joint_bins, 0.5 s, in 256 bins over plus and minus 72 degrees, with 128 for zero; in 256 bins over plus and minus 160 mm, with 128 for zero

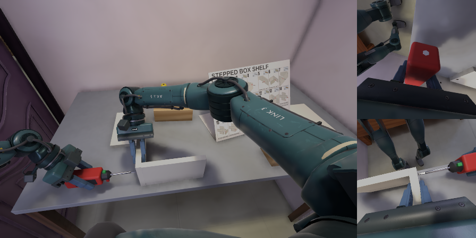R joints 79 8 -100 52 -63 93 -124, 459 -31 104, -54 13 -83, 24 97 0, 18. L joints 78 40 -102 82 -61 61 106, 462 128 74, -22 -50 -84, 96 -25 -11, 42. Torso joints 403. Base. Head -22 42. Camera 108 -31 578, 69 -28 -67, -37 -93 0

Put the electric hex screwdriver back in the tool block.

128 128 128 128 128 128 128 0 128 128 128 125 130 132 126 74 128 128 128 128 128 128
